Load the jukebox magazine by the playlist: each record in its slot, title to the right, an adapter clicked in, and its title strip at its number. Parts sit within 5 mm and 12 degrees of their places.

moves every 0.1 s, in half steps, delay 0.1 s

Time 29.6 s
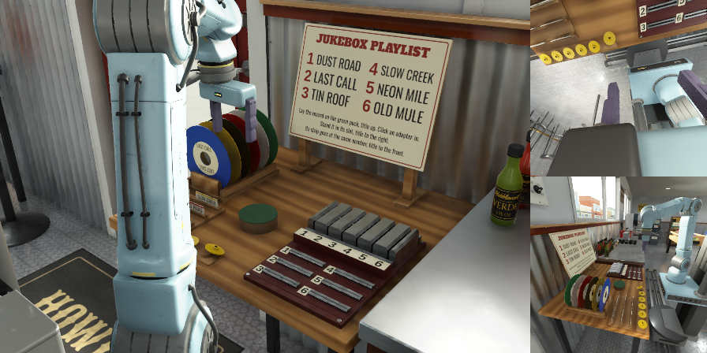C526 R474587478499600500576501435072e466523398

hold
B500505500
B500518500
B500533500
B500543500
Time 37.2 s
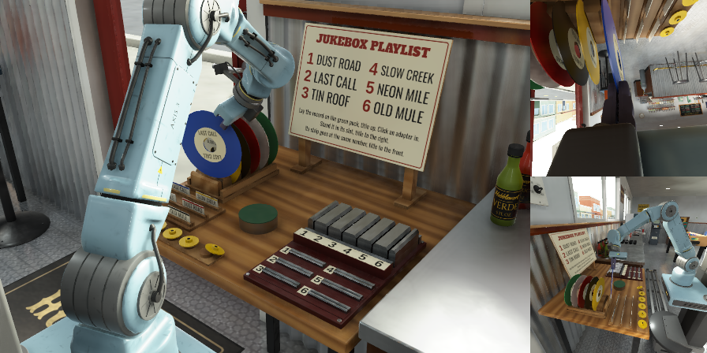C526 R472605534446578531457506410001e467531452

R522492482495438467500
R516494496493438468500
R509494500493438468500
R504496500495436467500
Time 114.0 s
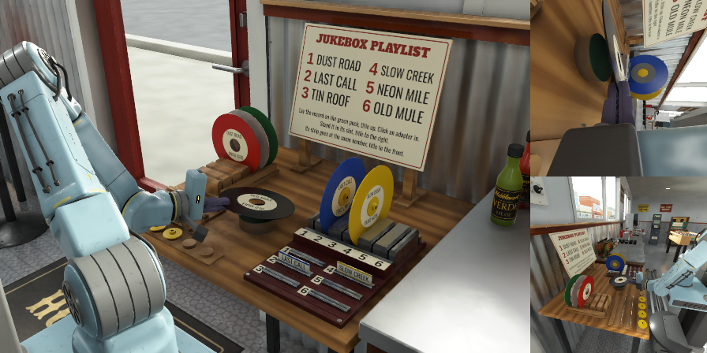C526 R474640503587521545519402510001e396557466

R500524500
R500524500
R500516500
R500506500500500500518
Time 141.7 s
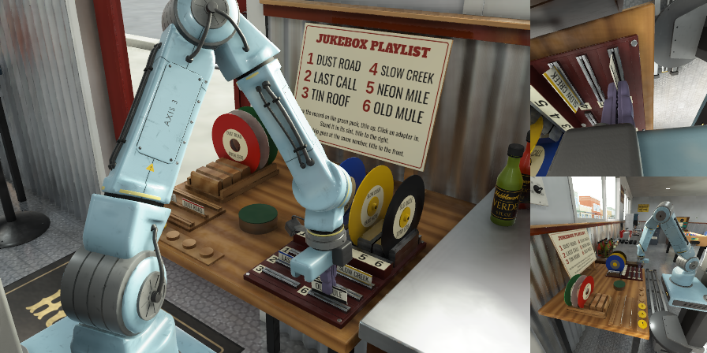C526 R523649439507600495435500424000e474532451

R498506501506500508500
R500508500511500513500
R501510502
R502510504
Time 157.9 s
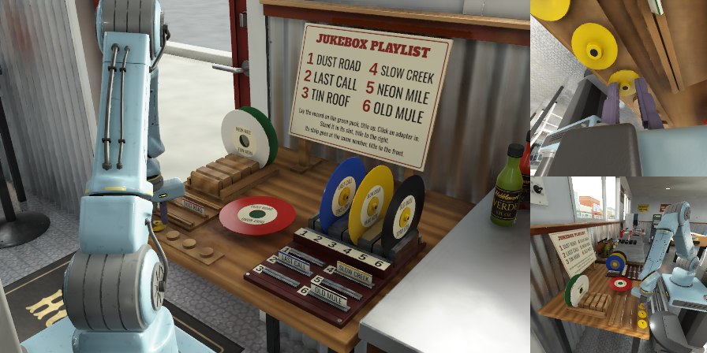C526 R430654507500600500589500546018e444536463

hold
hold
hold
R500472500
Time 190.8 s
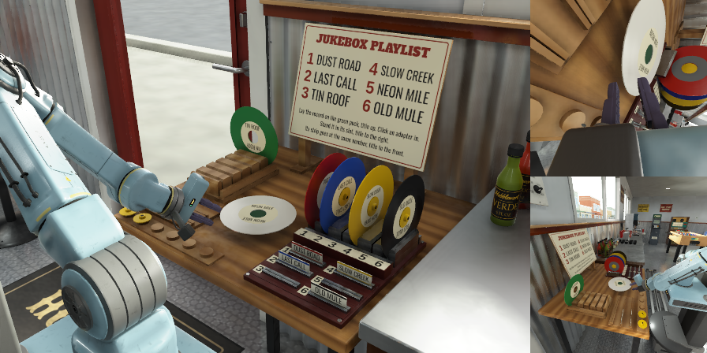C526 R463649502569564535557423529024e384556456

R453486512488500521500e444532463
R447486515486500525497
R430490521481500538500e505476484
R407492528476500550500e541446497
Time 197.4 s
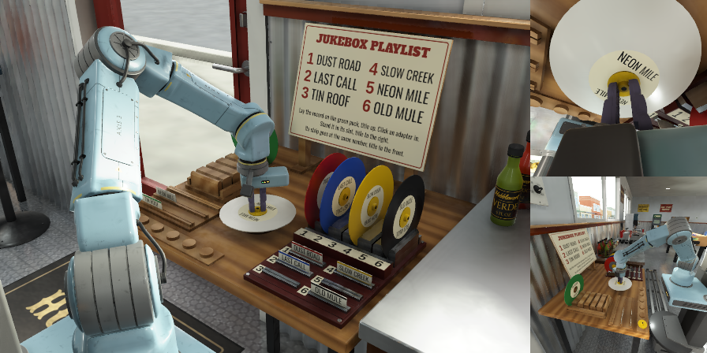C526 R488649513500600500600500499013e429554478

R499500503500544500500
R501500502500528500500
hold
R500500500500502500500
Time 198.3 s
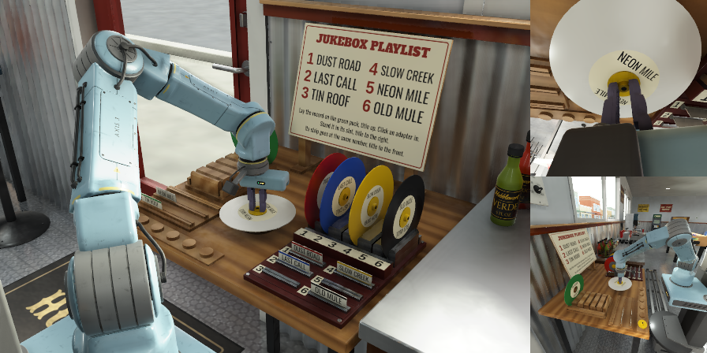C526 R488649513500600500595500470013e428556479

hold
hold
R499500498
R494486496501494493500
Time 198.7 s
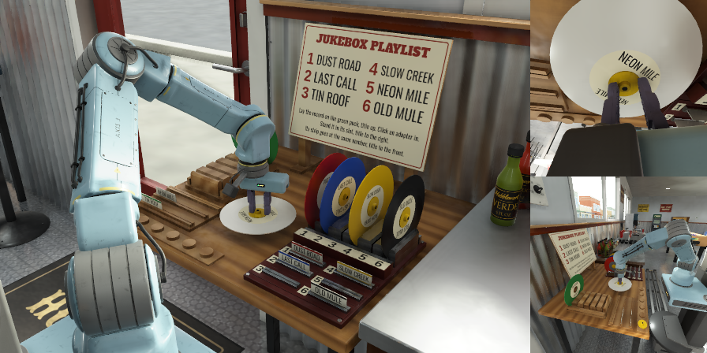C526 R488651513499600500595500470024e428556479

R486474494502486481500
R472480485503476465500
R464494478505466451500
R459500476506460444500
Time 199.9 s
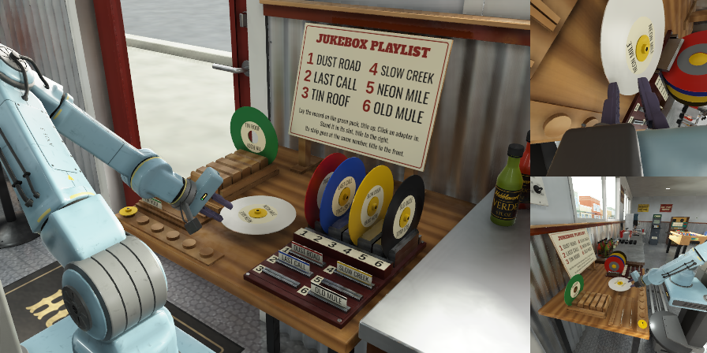C526 R470647501569566530563425522024e387555457

R483520493504484480500e494514510
R490520494503490487500e495518512
R495512498e496510506
Re501504502
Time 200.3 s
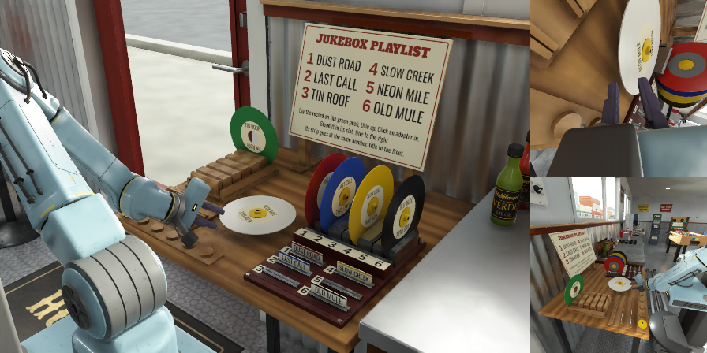C526 R467651500573556538550417525024e386556458

hold
hold
R517510507499500498500
R529520514
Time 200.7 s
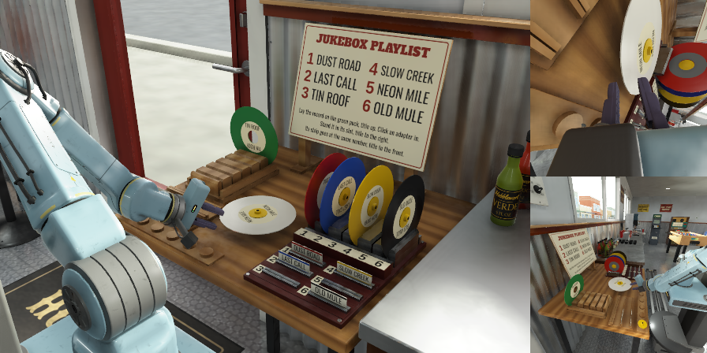C526 R467651500573556538550417525024e386557458

R530522516
R521512510
R513504505501500497500
R509496504503500492500
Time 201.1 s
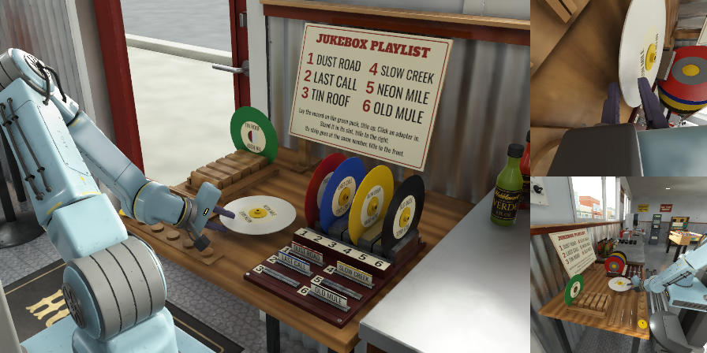C526 R473655503574555538549417525024e392560466

R504484504510500484500e464530495
R502476504514500475500
R501474502514500471500
R503476501514500471500
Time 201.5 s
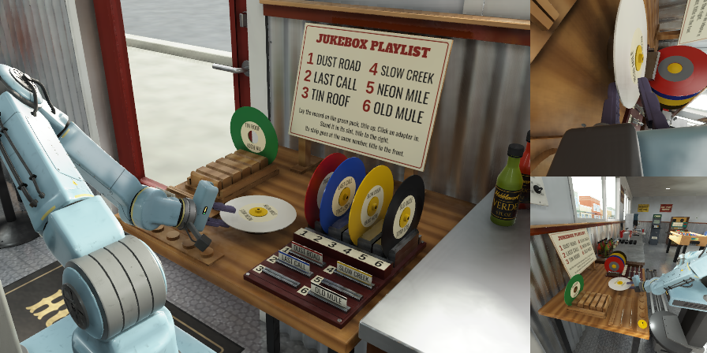C526 R474651504581542542537409519024e386566465

R503478501513500473500
R500482500513500476500
R500490500508500485500
hold
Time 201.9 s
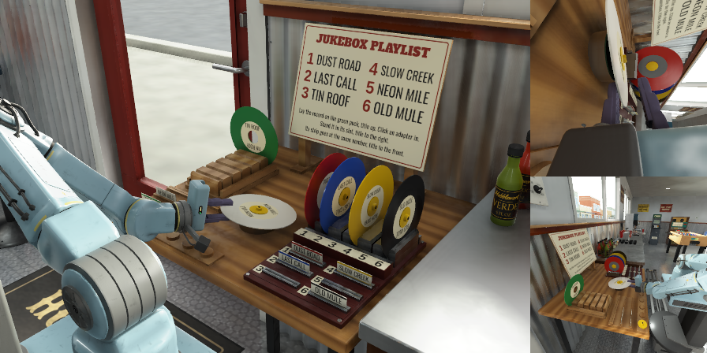C526 R474647504587522545519402510024e376577463

hold
R500500500500500500476
hold
hold
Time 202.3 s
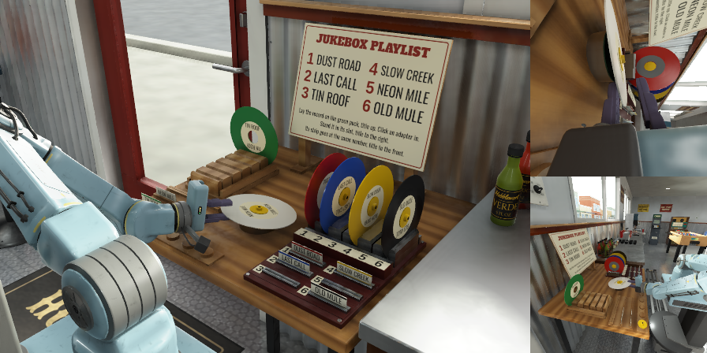C526 R474647504587521545518402509018e375579462

hold
hold
hold
hold
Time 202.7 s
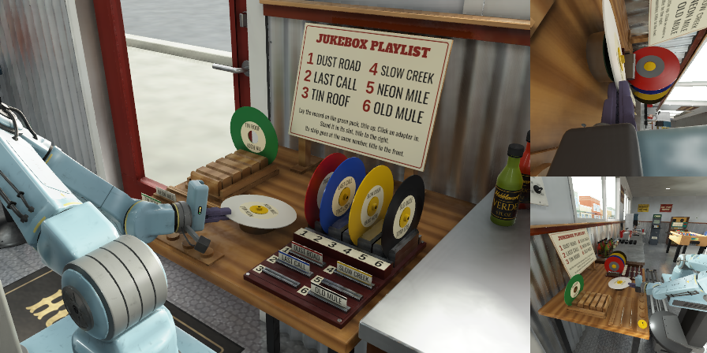C526 R474646504587520545518402509001e375579462

hold
R497474499499502507500e504466485
R496448497500508513500
R493438495503514519500
R491442496504520525500
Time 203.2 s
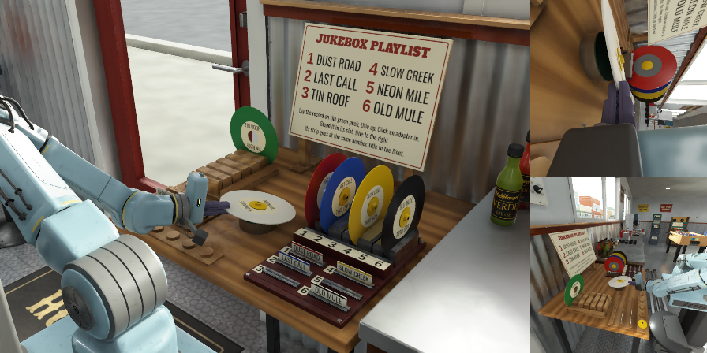C526 R474639503587526541525404508001e377567457

R489444496504522530500e555386457
R491444496504522531500e584374458
R496440493505524533500e598378454
R498438492504524536500e597394447
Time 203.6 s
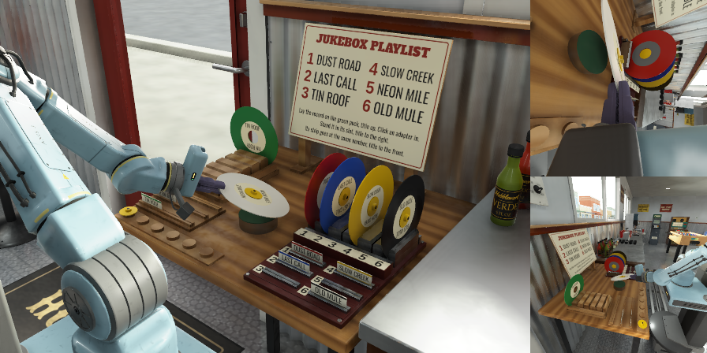C526 R472628502586542530544410501001e387547450

R505434487504528540500e600406441
R511426481504532545500e609414437
R522422473506534548500e623420432
R535422467505536551500e624436431
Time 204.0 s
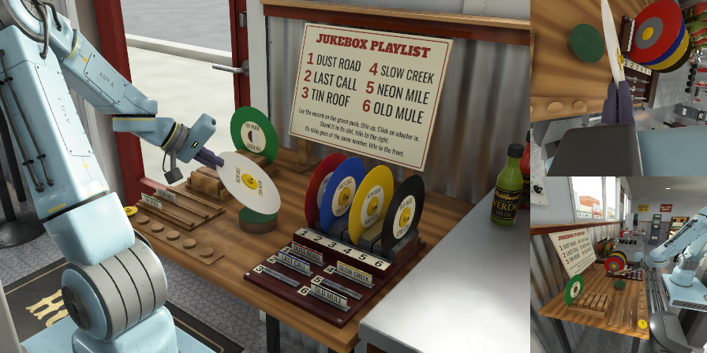C526 R472613499573567515568428485001e410525436

R547424461505536551500
R562428454504536549500
R573434446505534547500
R580446440505530542500
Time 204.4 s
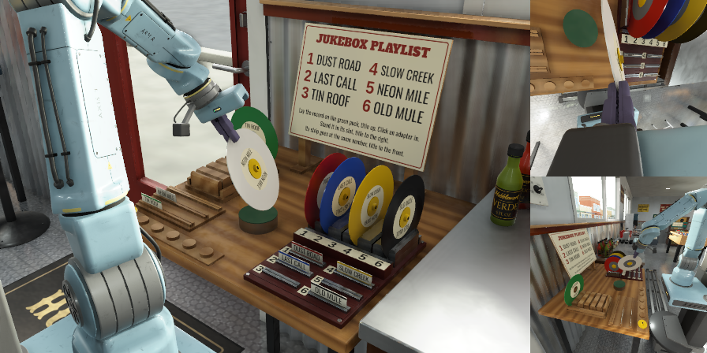C526 R484595490541591501584463459001e439513419

R586456435503526538500
R588468434502522530500
R591476432502518526500
R592484430501514520500
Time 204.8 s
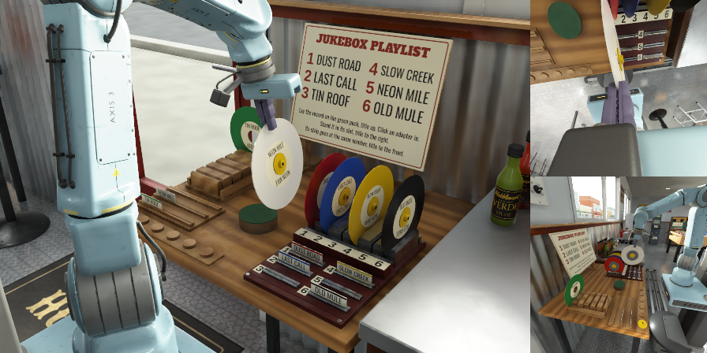C526 R500586478517599499582485445001e446512415

R594492429501512515500e523508529
R592496430501510511500e527510536
R583498434500508509500e534512537
R567500446501506506500e533512530
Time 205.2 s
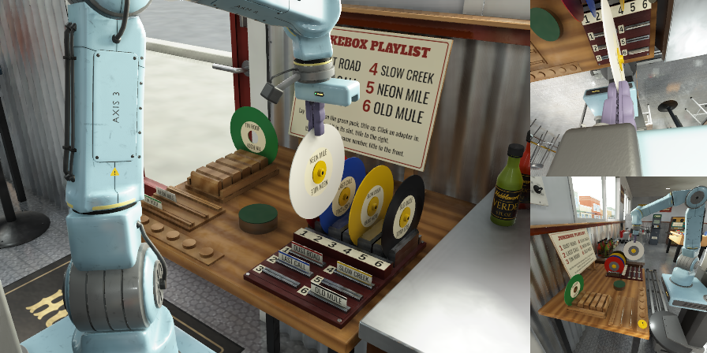C526 R521584462504600500577497437001e452513421

R545500464500502504500
R519500484
R505500497500500500500
hold
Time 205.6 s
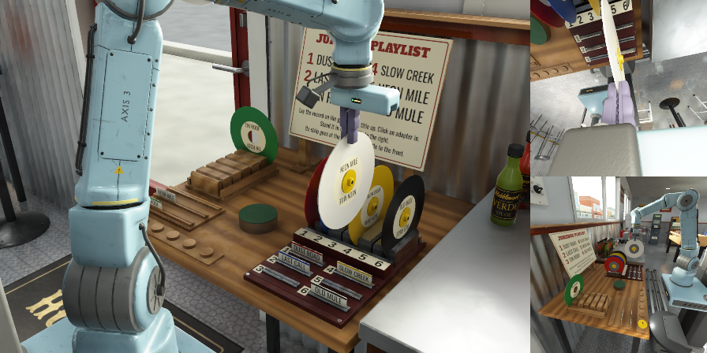C526 R531584454500600500576500435001e457515425

R500500500
R507504510
R523516529
R543528550
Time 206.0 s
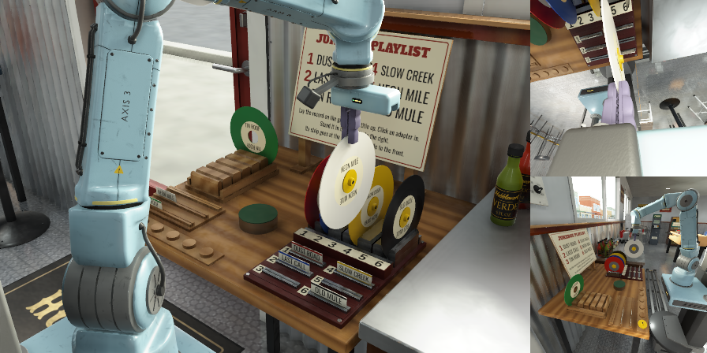C526 R532585456500600500576500435001e459517430

R554534563
R559536569
R562538572
R562540570e556560568
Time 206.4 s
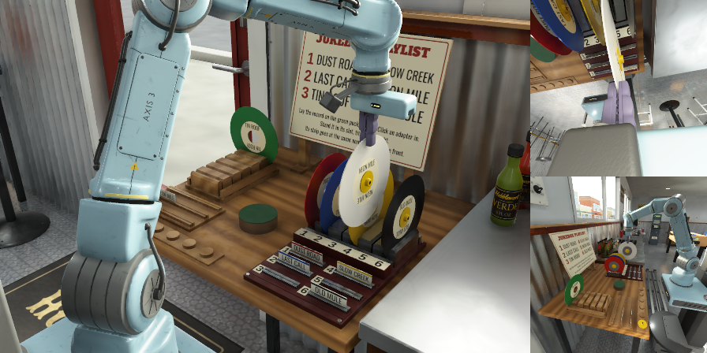C526 R544592470500600500576500435001e471528446

R554544563
R541550551
R525556528
R512560510
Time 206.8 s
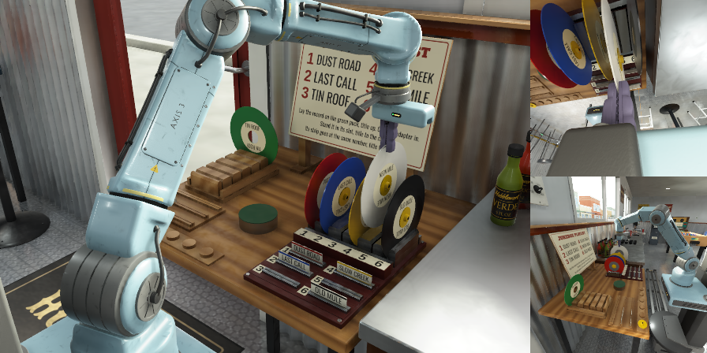C526 R554601481500600500576500435001e479537455

R504558503
R500550500
R499538498
R500522500
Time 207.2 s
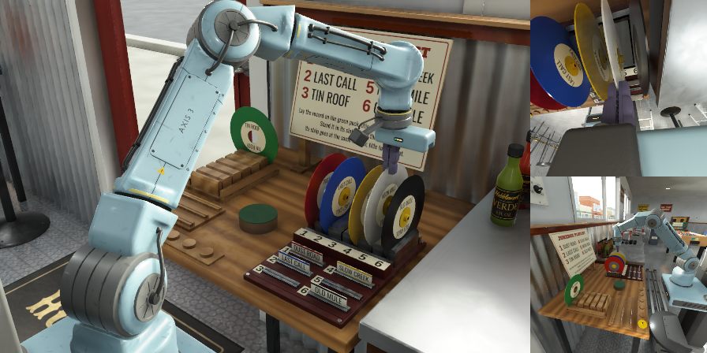C526 R556613483500600500576500435001e481541458

R500510500
hold
hold
R500506500500500500510
R500506500500500500507
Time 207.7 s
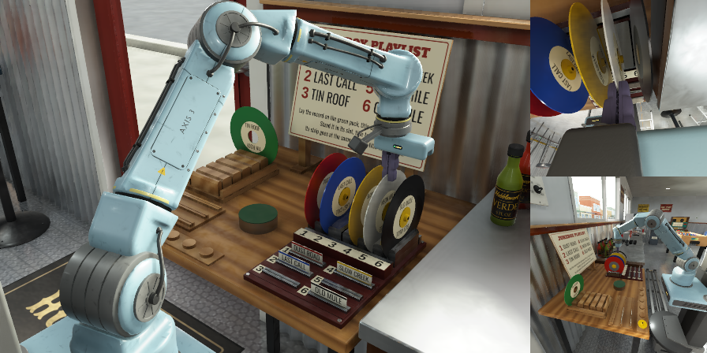C526 R556616483500600500576500435001e482542459

hold
hold
R500482500e495498503
R499450503
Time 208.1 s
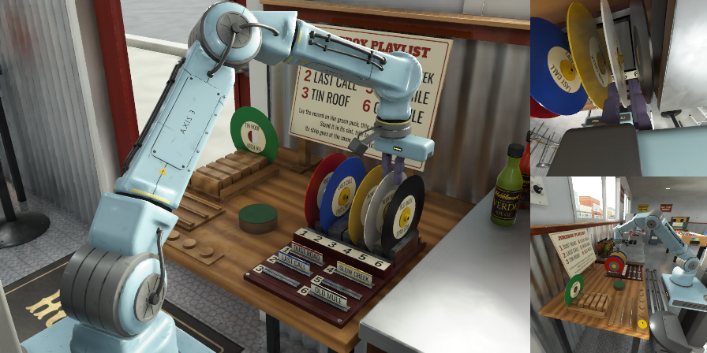C526 R556617483500600500576500435013e482542459

R484442508500504500500
R455468513500512500500
R426494521500522500500
R400504527500530500500
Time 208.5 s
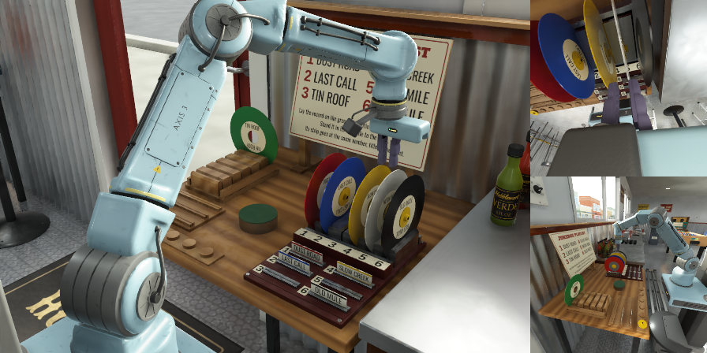C526 R551608484500600500573500432013e477538458

R384504531500534500500e403478508
R380504533500534500500
R381506535500534500500
R384510535500536500500
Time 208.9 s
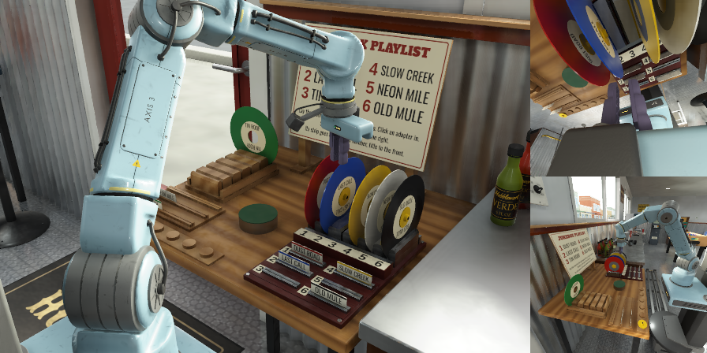C526 R527609491500600501554500416013e457533458

R385514537500536500500e409502505
R385520539498536501500e409512510
R388524540500536500503e411518511
R391528541500536500503e411524511
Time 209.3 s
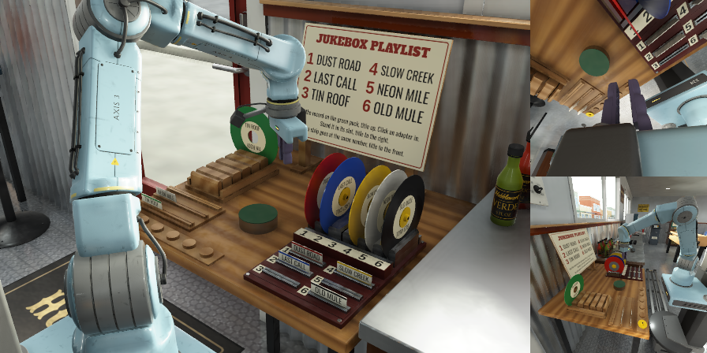C526 R501612499500600500529500404013e436533459

R389532542500536500503e412532512
R391538545500536500500e413540514
R395540545500536500500e418546514
R398542546501538502500e419552513
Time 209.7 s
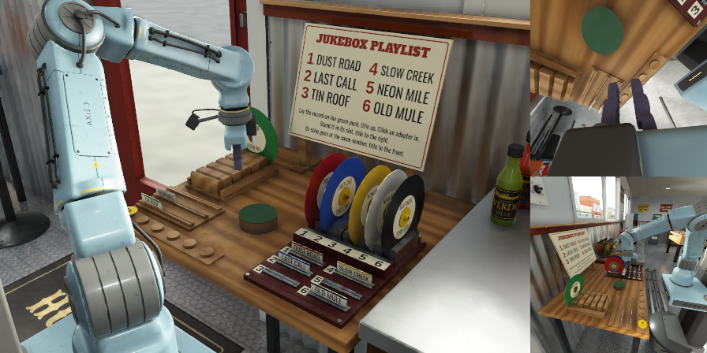C526 R477619508500600500501500400016e416540461

R398544546503538501500
R399546548502536499500
R397548549500536500500
R399548548500536500500
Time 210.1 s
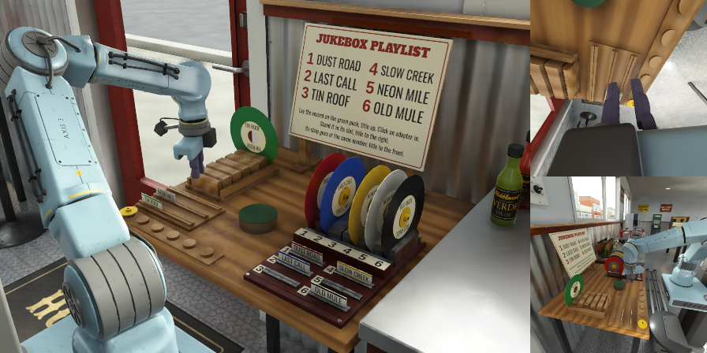C526 R454628518500600500473500404016e399552464

R400546545503536501500e435572503
R396548547503538501500e436578503
R404544545501534502500e450572503
R426534535501526502500
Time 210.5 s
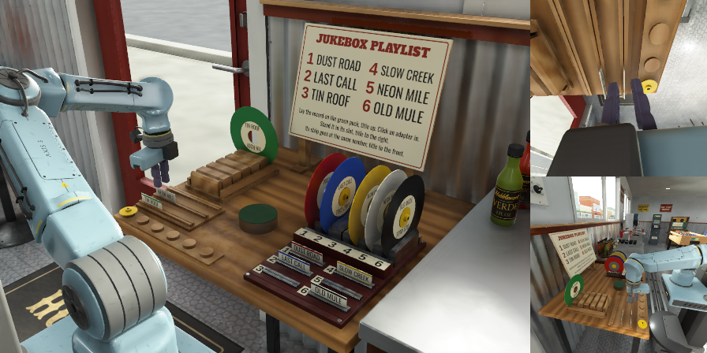C526 R431639528500600500446500416016e384569465

R451522522500518500500
R479510511500508500500
R497502504
hold
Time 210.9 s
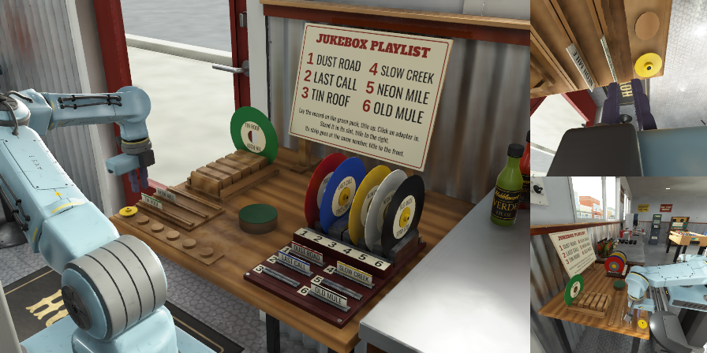C526 R420644534500600499435500424016e379577465

hold
R527502518
R553506534
R563512540
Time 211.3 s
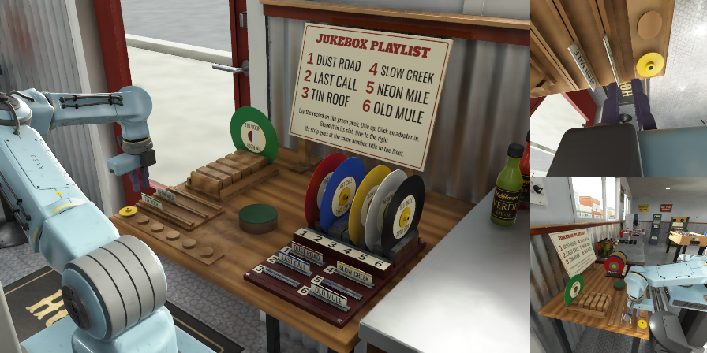C526 R422644535500600500435500424016e381577467

R552516537
R531522522
R513530507
R496528497e489524501
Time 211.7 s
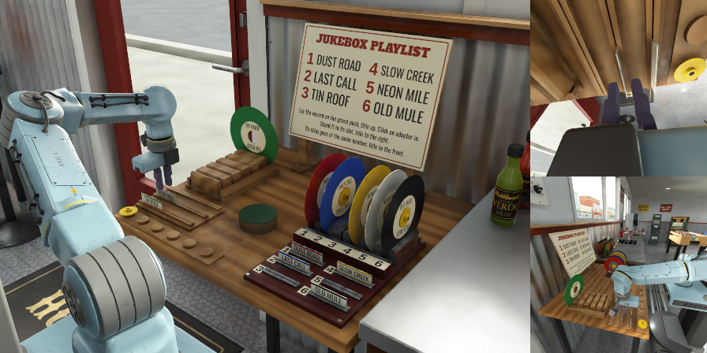C526 R433648543500600500435500424016e390581476

R495524494
R495518494
R496510496
hold
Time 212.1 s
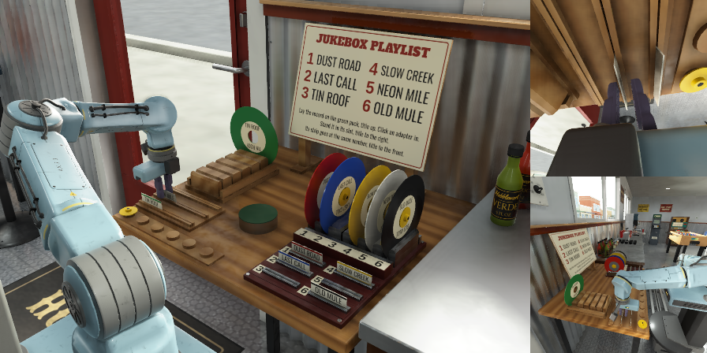C526 R432653542500600500435500424016e388585476

hold
R500500500500500500484
hold
hold
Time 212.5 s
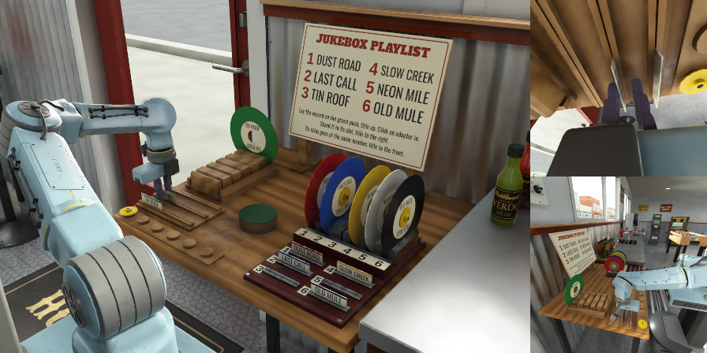C526 R432654541500600500435500424015e388585476

hold
hold
hold
hold
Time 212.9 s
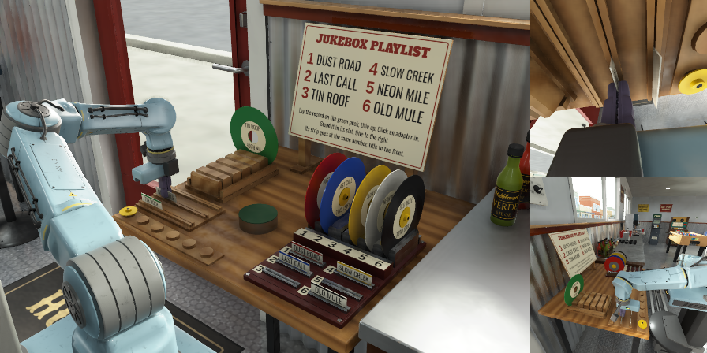C526 R431654541500600500435500424000e388585475

hold
R501472502
R506444495
R527440469
R550458439
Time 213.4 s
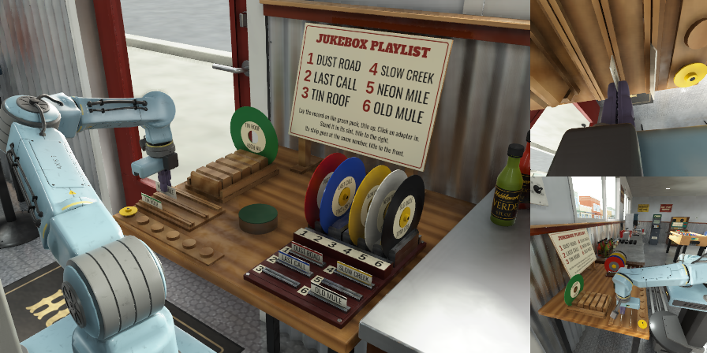C526 R432648541500600500435500424000e388581474

R568478417e503454479
R578494405e507460483
R581502402e514462488
R581502402e521462494
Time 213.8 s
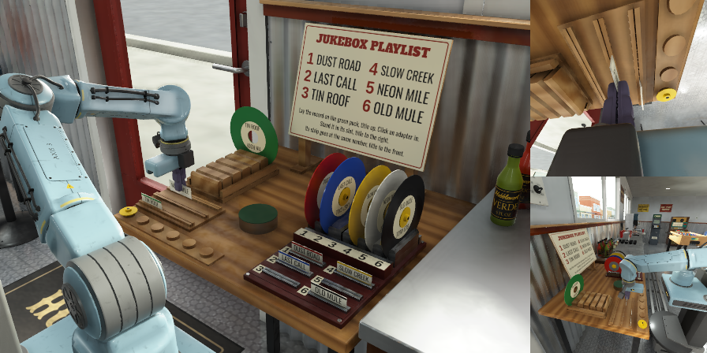C526 R446642524500600501435500424000e389570470

R583502398e531464500
R583504403
R584504404
R587502405
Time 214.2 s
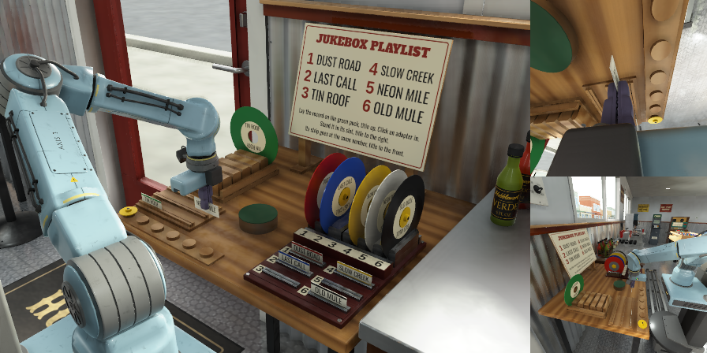C526 R464643503500600501435500424000e396561469

R588502407e572472518
R591504408e582478522
R591504413e592478519
R593504413498500501500e603480518
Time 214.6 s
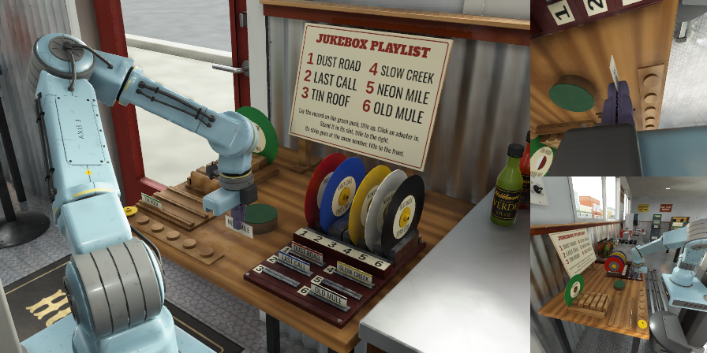C526 R483644483500600501435501424000e412554473

R594504415e610484515
R596504414e617488511
R596504414e620490503
R592504421e616494496
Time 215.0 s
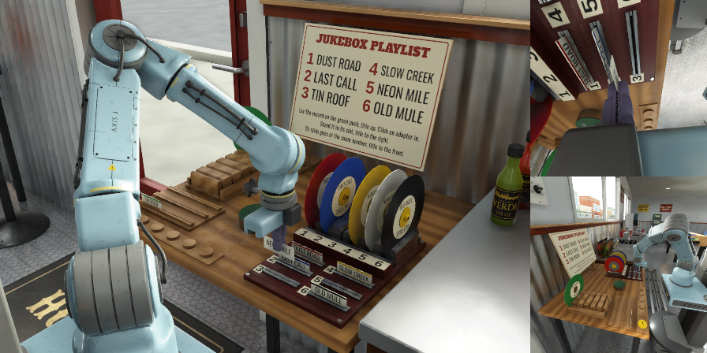C526 R504645464500600500435500424000e436550476

R578502432e599498493
R556502450
R530502474
R512500492
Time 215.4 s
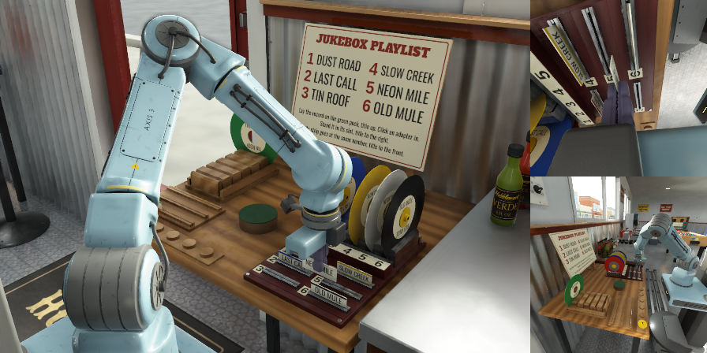C526 R521645449500600500435500424000e458549474

hold
hold
R521504496496502496500
R541510493490502489500
